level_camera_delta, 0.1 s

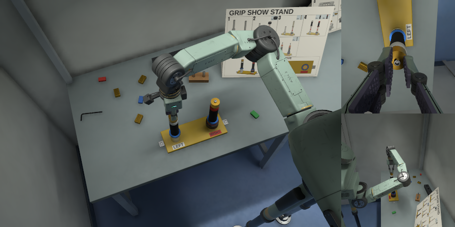R -46 868 469, -1 100 0, 23 0 -97, 15. Base. Camera 1893, -5 88 48, 100 6 0

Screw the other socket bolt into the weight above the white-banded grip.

R501500500500442500500
